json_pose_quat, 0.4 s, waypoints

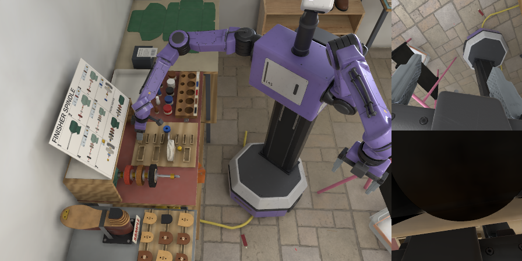R 581 -449 58, 13 -16 -98, -77 -64 0, 55. L 423 413 493, 0 0 -100, 0 -100 0, 94. Camera 1018 396 1347, -40 -42 -82, -69 73 -4
{"right": {"position": [0.581, -0.449, 0.058], "rotation": [0.045, 0.901, -0.421, 0.095], "gripper": 0.055}, "left": {"position": [0.423, 0.413, 0.493], "rotation": [0.000, -1.000, 0.000, 0.000], "gripper": 0.094}}

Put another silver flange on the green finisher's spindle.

{"right": {"position": [0.581, -0.449, 0.028], "rotation": [0.047, 0.901, -0.421, 0.096]}, "left": {"position": [0.423, 0.413, 0.492]}}
